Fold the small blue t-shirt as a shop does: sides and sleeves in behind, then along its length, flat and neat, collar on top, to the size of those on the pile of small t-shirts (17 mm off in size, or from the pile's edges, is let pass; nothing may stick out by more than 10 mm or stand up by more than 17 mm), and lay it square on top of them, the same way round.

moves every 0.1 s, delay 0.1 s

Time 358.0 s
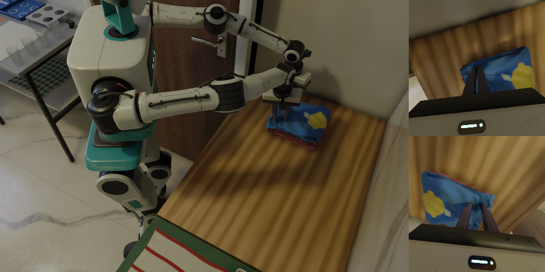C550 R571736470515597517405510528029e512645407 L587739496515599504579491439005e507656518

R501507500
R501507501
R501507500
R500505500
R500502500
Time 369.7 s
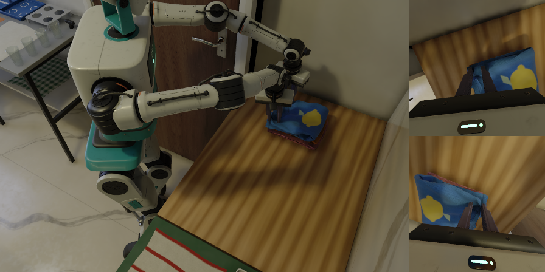C550 R566738472517597516406511532025e512643407 L584738500511599509579496439026e507654519

R502499500 L502499499
R501498500 L501498499
R501494499 L501494499
R501491499 L501491499
R501488500 L501488499
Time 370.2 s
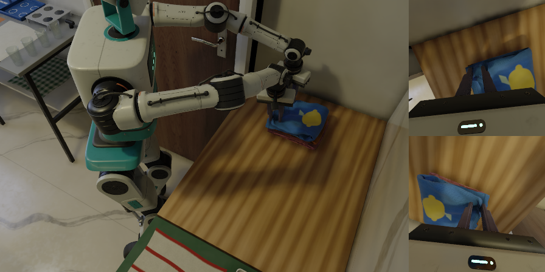C550 R567737471517597516406511532025e512642407 L584737499512599509579496439026e507654518

R502485500 L502486499
R503484499 L502484499
R502485499 L501484498
R502488500 L501488499
R501492500 L501492499
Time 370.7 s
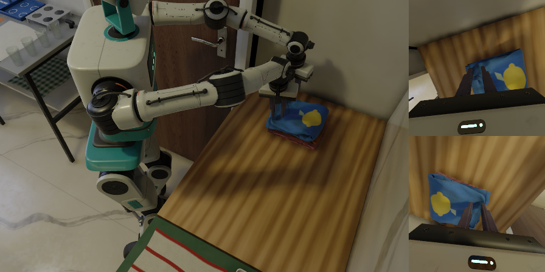C550 R568730471517597516406511532025e511638406 L585730498512599509579496439026e508650517

R500496500 L501496500
R500499500
hold
hold
R503499498499500499497 L503500498499500499496
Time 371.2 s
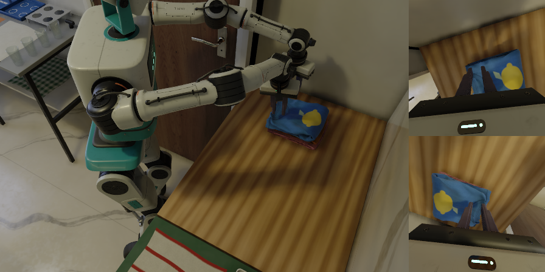C550 R568727471517597516406511532025e511637406 L586727498512599509579496439026e507650517

R507498496499499498493 L507499496498500497493
R512498494499498497500 L510498493497500495500
R515497491498498495490 L514497492495500493489
R518496489497499494500 L517496490494500491500
R520496489497498494496 L519496488494500490497e498493509
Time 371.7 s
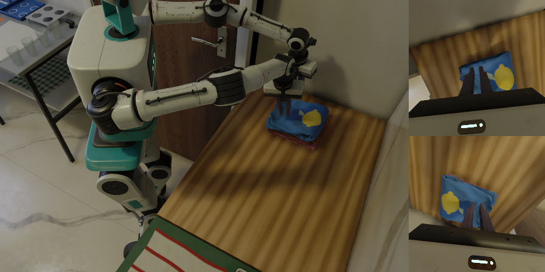C550 R574726468523596514406518529015e511637406 L591726495520598503578485440015e507649518

R521497488497498493500 L520497487493500489500
R521498488497498493497 L520498487493501489497
R520497489497498493500 L519498489494501490500
R518499490498498494500 L518498490494500491500
R518499490498498494500 L517499489494500491500
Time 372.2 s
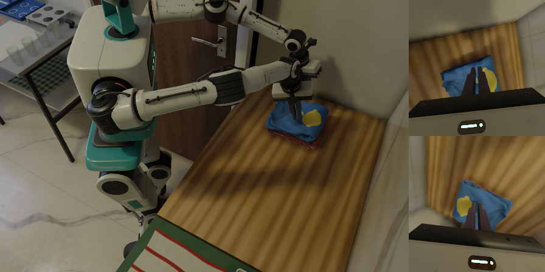C550 R585724461534594509408531524007e511637405 L601725488539592491573464442008e507648522

R517500491498499494493 L516500490495500491492
R515501492498499494500 L514501491496500492500
R513502493498499495500 L514501492496500493500
R512502493498499495500 L512502492496501494500
R511503494498499495500 L511503493496501494500
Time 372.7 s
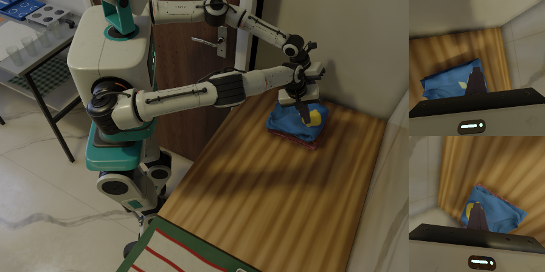C550 R594725457543590507411541520000e512638405 L610725483552584483567448446000e507651523

R510504495498499496500e501508498 L509503494497500494500
R508504496499499497500e502509497 L508504496498500495500
R507505496499499497500e501507497 L506505496498500497500
R506505497e501508497 L505505497498500498500
R503505498500500499500e502508498 L503505498499500498500
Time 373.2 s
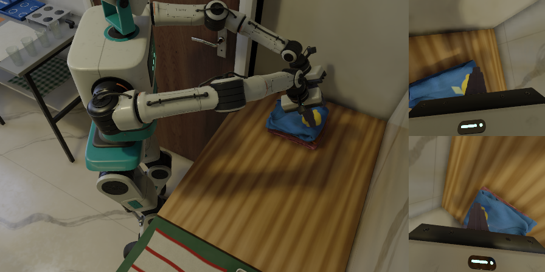C550 R598727454548587505413547517000e512642404 L614727481558579479562441448000e507655523

R502505499500500499500e501506499 L502504498
R501504500e500504498 L501504499
R500502500
hold
L500501500
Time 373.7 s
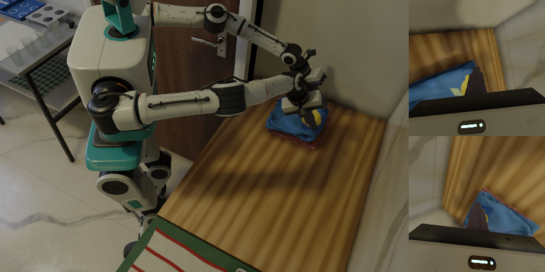C550 R599729453550587505414548517000e513645403 L615729480559578479561439449000e507657521

hold
L500500500
R500500500
R500503500 L500501500500500499500
R501505500 L500503500499501499500
R501506500 L501504500
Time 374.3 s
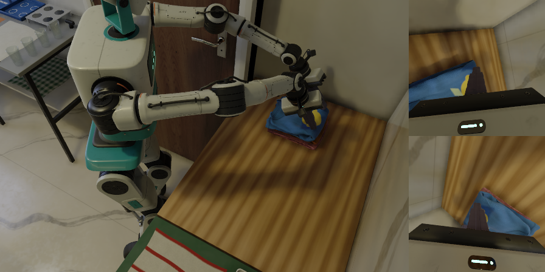C550 R599729454550587505414548517000e513645404 L615729480560577479561439449000e507658521

R501505500 L501505500
R500505500 L500506499
R500506500 L500506500
R500506500 L500505500
R500506499 L500505500
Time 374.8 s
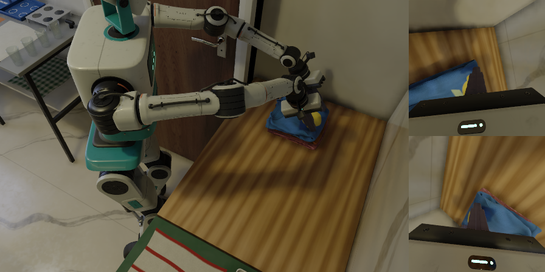C550 R599733454550587505414548517000e513647404 L615732480560577477560438449000e507660521

R501505499 L500506499
R501505500 L501505499
R500504500 L501504499
R500504500 L500504500
R500505499 L500505500
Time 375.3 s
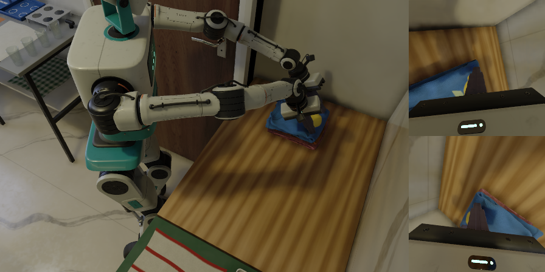C550 R600736454550587505414548517000e513649405 L615735479560577477560438449000e507663519

R500505500 L501504501
R501504500 L500504500
R501503500 L500503500
R500503500 L501503500
R500503500 L501503500
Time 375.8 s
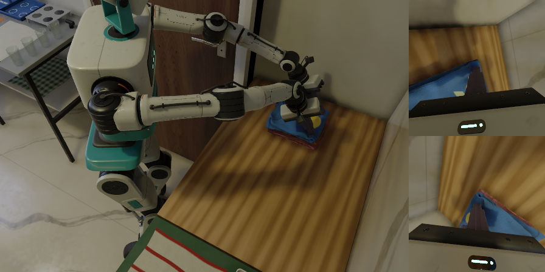C550 R600738453550587505414548517000e513651405 L615737480560577477560438449000e507664518

R500503500
L500502500
hold
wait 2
R500503499499500500500 L500502500
L500503500501500500500
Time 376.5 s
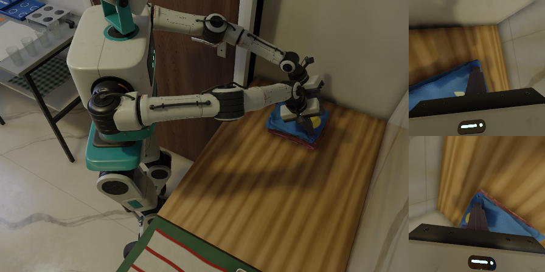C550 R600738453550587505414548517000e513651405 L615738479560577477560438449000e506665517

R500503500
R500504500 L501503500
hold
L500503500
hold
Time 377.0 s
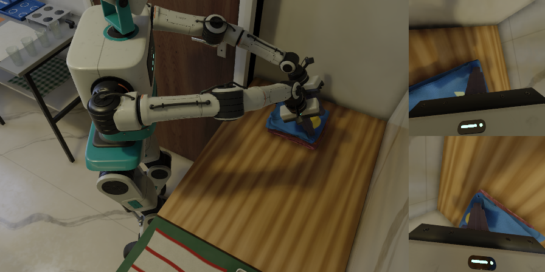C550 R600738453550586505414549517000e513651406 L615738479560577478560438448000e506666516

R500503500
R500500500 L500500500
R500497500 L500496500
R500492499 L500492500
R500487499 L500487500
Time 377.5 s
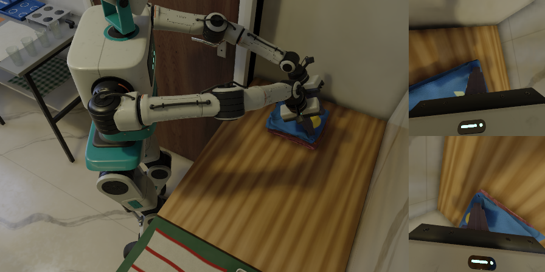C550 R600738453550587505414549517000e513651406 L615737479560577478560439448000e507664518

R500484500 L500484500
R500483501 L500483501e503484504
R501483500 L501482500
R500485500 L500483499
R500487500 L500487500
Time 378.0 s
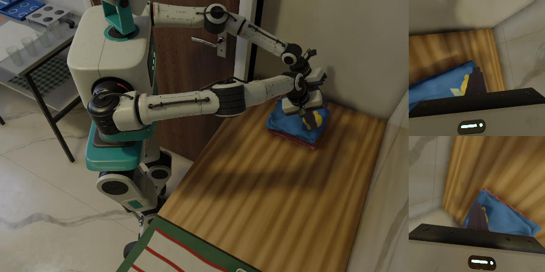C550 R600729453550587505414549517000e513646404 L615728479560577478560439448000e507657520

R500490500 L500491501
R500495500 L500495500
hold
hold
hold
R501500502501500500500 L498501502501499501500
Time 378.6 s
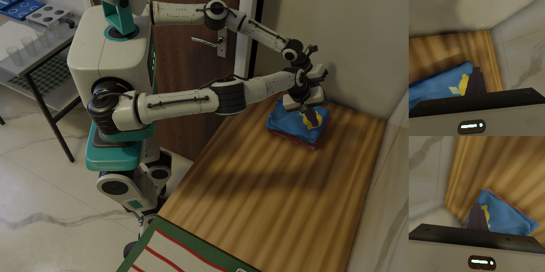C550 R600725453550587505414548517000e512643403 L615724479560577478560439448000e507654522

R503501505502500499500 L495502505501499502500
R504502508502500498500 L492503507501499503500
R505504510503500498500 L491505509502499504500
R505506510503500498500 L491506509503499504500
R505507508503501498500 L491507509503500504500
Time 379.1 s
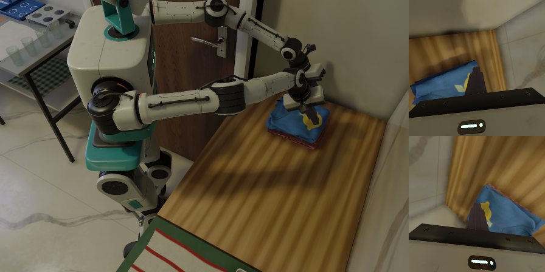C550 R602726457552585508415550519000e512645405 L612726483556580481564443448000e507653524

R504508508503501498500 L492509507502500504500
R503510507503500498500 L493511506501499503500
R503512505 L495513504501499503500
R503512504501500499500 L496513504
R501514503501500499500 L496514502501500501500
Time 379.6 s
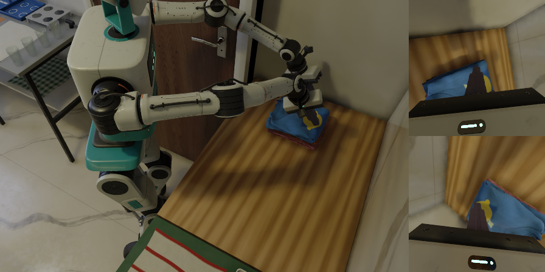C550 R604732461554583511417551522000e512650407 L608732486552584484568449447000e507654525

R501514502501500499500 L498515503501500501500
R501512501 L499512500
R501509501 L499509500
hold
hold
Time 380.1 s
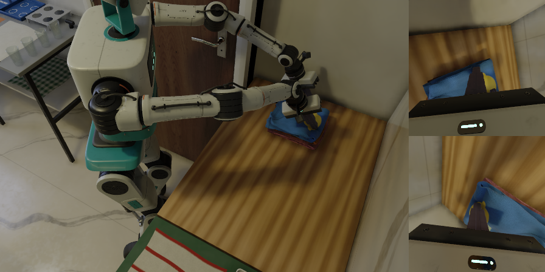C550 R604738462555583512417552522000e512655409 L607738487551585485568450446000e507657525

R500498499 L500498500
R500495499 L501495500
R499491500 L501491499
R498488500500500501500 L501488498
R496486499500500502500 L501486496499500500500
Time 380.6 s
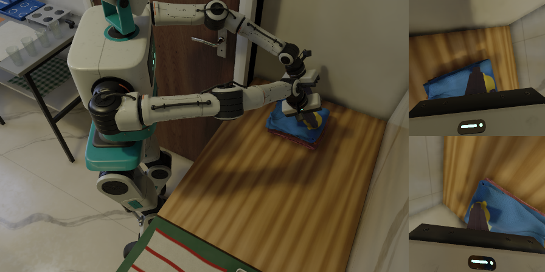C550 R604735461555583512417552522000e512653409 L608735487551585485568450446000e507656525

R494487498500500502500 L501486494498500500500e500489499
R492488498500500502500 L502487492498500499500e501492498
R491489498500500503500 L502490491498500499500e500495499
R490492498500500504500 L502493490497500500500
R490495497500500504500 L503494489497500499500
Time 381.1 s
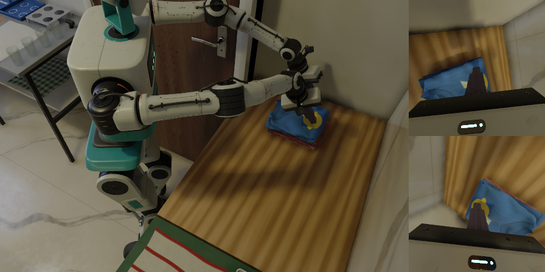C550 R600728460551585512415548522000e513647405 L608728483552584482568447448000e507652525

R489498496500500504500 L503497489497500499500
R489500497500500504500 L503499489497501499500
R489503497500500504500 L502502489497501499500
R489505497500500504500 L502505489496500499500
R490507498500500503500 L503507489
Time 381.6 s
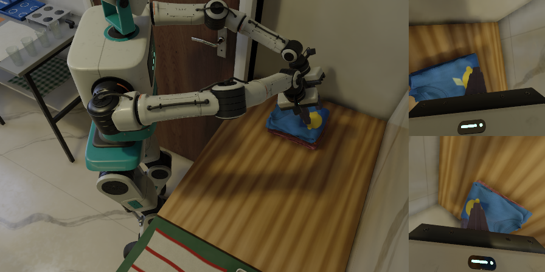C550 R594728459545588512412542522000e513644401 L610728477553582477566444451000e507654522

R491510498500500503500 L503509491497500499500
R492513497500500503500 L502511492
R493514498500500503500 L502513494498500500500
R495514499 L501513495
R498513500 L501512497
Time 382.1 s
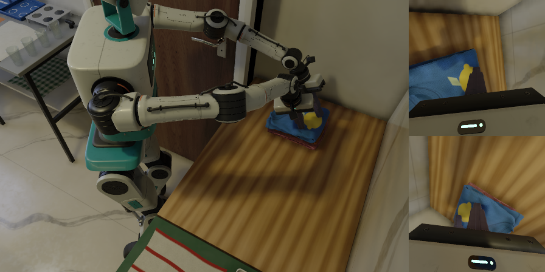C550 R589734457540591512410537523000e513646399 L611734472553581473566441454000e507661517

R499511500 L501510499500500499500
R499509499 L500508499
hold
R500502500499500501500
R500500499 L500499500
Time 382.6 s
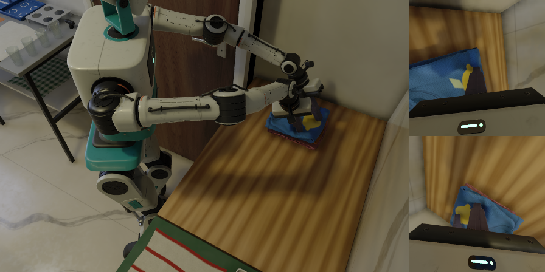C550 R589738458540591512410537522000e513648400 L611737472554580473566440454000e506664514

R500497499 L500496500
R500493500500500500500e500493501 L500492500
R500489500 L500490500
R499487500 L499489501
R499486501 L499488501
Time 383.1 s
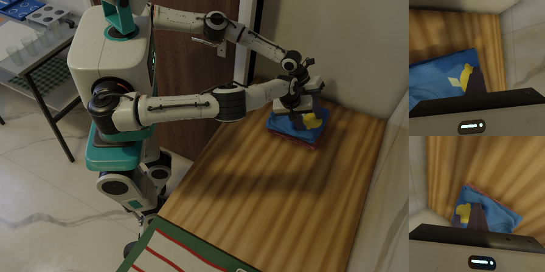C550 R589735457540591512410537522000e513646400 L611734471553580473566441454000e507662516

R498486502 L498487502
R497487501 L497487502500500501500
R497487501500500501500 L497487503501500502500
R496489502 L495489502e501486505
R496490503501500501500 L494491503501500502500
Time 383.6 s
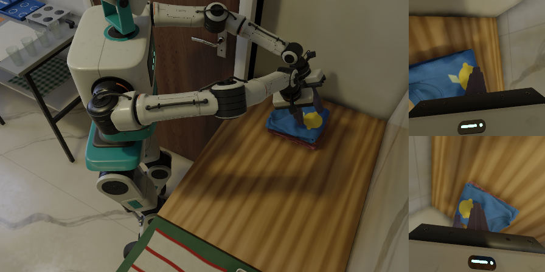C550 R587727458539591512409536522000e512641399 L609727473552581474567442453000e507656520

R494491504501500502500 L493493506502500503500
R493493504500500503500 L492494507503500503500
R492494504500501503500 L491494508503500503500
R491495505501501503500 L489495509504499505500
R490495506501500503500 L488496510505499506500
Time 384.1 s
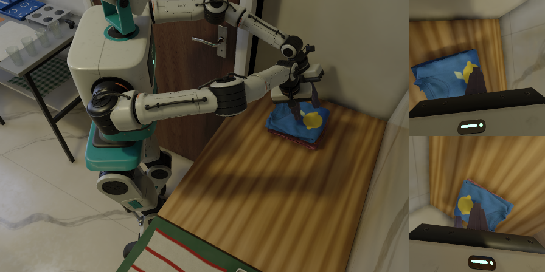C550 R584723460535593512408532523000e512639398 L605723476548585478570448451000e507650524

R489496505501501504500 L486497510505499506500
R487497506501501505500 L485497513506499507500
R486498508501501506500 L483498515507499508500
R485498508502501506500 L481498515508499509500
R483499509502501507500 L479499517509499511500
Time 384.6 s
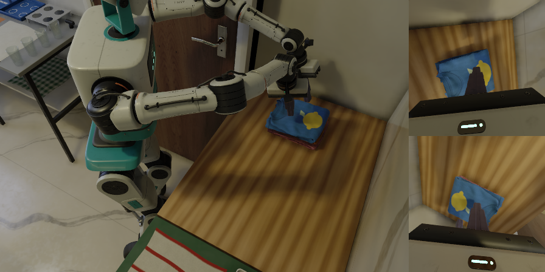C550 R577721464527595514406523526000e512637399 L597721483537592489576463447000e507645525

R482499509502501508500 L477500518510499512500
R481500510502501508500 L477500520510499512500e500494489
R482500510502502508500 L477499521510498512500
R483500508502502508500 L479499518510498511500
R486500507502501507500 L482500516509499510500
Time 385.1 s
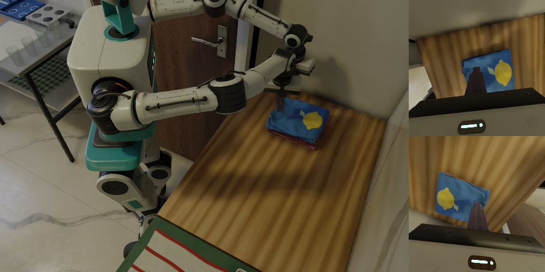C550 R567721469514597518405508529000e512638400 L584721494516598507583490445000e507641521

R489500506501501505500 L486501512507499508500
R492500505501501504500 L489501509505499506500
L494500505
R499500500 L499500502501500501500
hold
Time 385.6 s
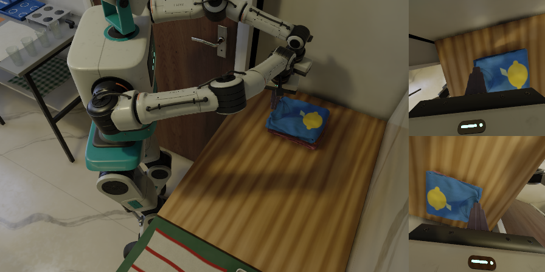C550 R563721472507598519405500530000e512639401 L579721499505598517584505446000e507643517

R500500500
R500500500500500500512
R501500497
R501501493499501500524
R502501489499502501500
R503502486499503501518
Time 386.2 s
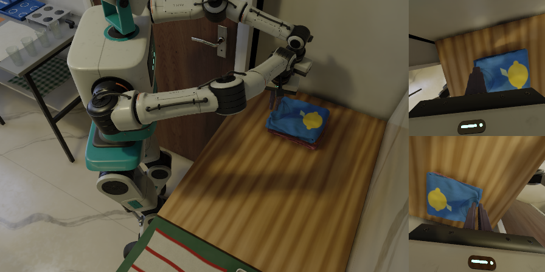C550 R563721470507598519405501531019e512639400 L579721499505598517584505446000e507644517

R503504484499503501500
R503505484498503500512
R503507484498504500500
R503508486498504501512
R503509488498503501500
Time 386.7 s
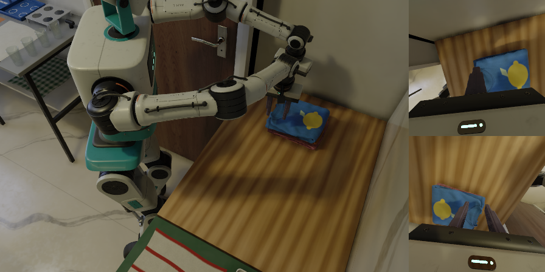C550 R564723462507598516407501537049e512639396 L579721499505598517584505446000e507644517

R503511489498503501512
R503512491498503501500
R503513492498503501507
R502514494
R502515495499502500500
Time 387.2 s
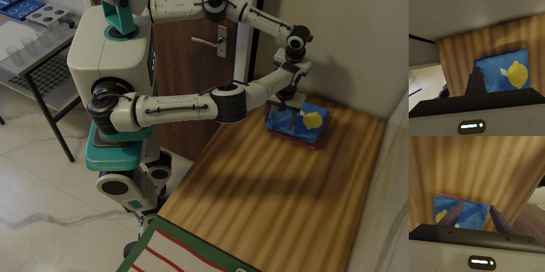C550 R566729456506599512409500542080e512642395 L579721499505598517584505446000e507644517

R503516496499502500500
R502517497498502501500
R501517498
R501517499499501500500
R501516499
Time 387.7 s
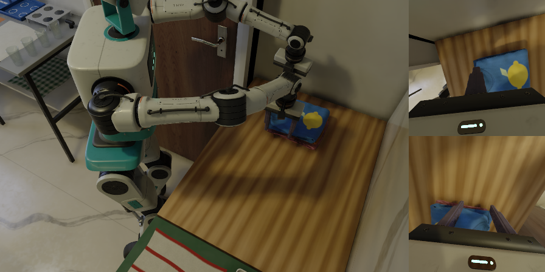C550 R567738454505599509411500545080e513648398 L579721499505598517584505446000e507644517

R501513500
R501510501
R500507501
hold
R500501500
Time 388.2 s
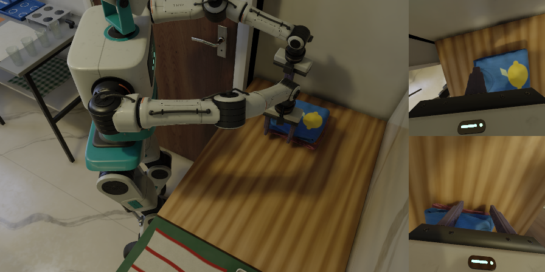C550 R567745454505599509411500546080e513652399 L579721499505598517584505446000e507644517

hold
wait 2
R500500501
R501500503500501500500
R502501505
R503500505
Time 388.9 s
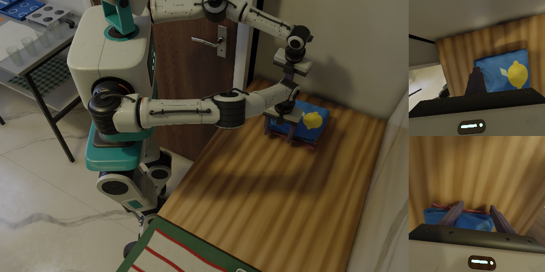C550 R568745455505599509411500546080e513652400 L579721499505598517584505446000e507644517

R503500505
R503500505
R502500505
R503500504
R502500504
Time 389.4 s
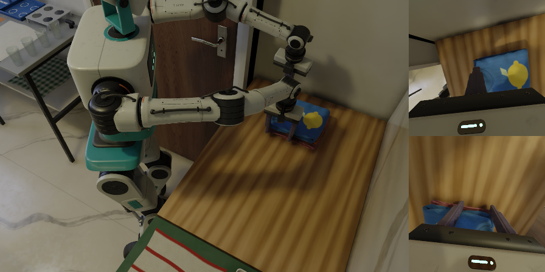C550 R569745458505599509411500546080e513654404 L579721499505598517584505446000e507644517

R502500503
R501500503
R501500502
hold
hold
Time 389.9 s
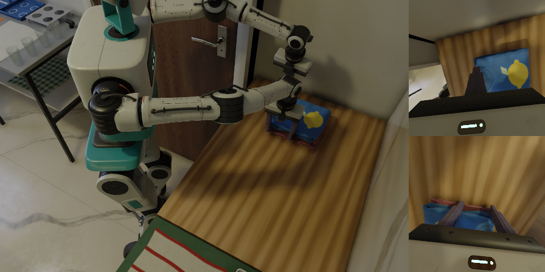C550 R570745459505599509411500546080e513655406 L579721499505598517584505446000e507644517

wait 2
R500500498500500500503
R499500496500500500506
R499500493
R500500490501500500504
R502500489
R505500490501499499503
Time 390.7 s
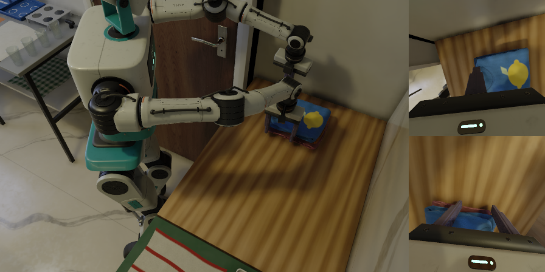C550 R570745456505599509411500547089e513654403 L579721499505598517584505446000e507644517

R507500490501499499500
R509500490502500499503
R510500490
R510500491501500499500
R509500494501500499500
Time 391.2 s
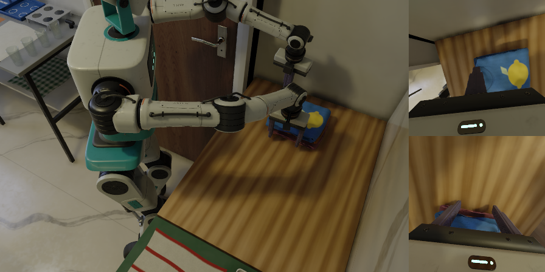C550 R574745450507599512411500546095e513654399 L579721499505598517584505446000e507644517

R509500495
R508500497501500500500
R507500498
R505500499
hold
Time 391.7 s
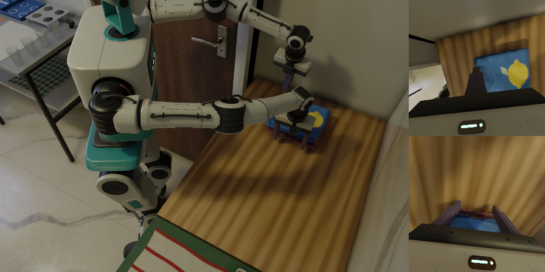C550 R578745448507599514411500546095e513657400 L579721499505598517584505446000e507644517

R501500500
hold
hold
R500500501
R501499502500500499500
R502498503
